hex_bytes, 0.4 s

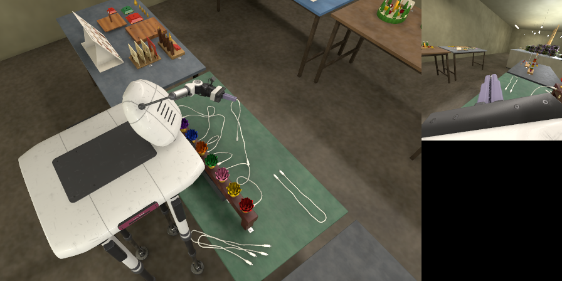R 103 1161 1078, 91 1 -41, -38 -38 -84, 2. Base. Camera 2248, -2 82 57, 100 2 0

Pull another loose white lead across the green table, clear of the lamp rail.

86B43C500ACF7637FAFFF800800800
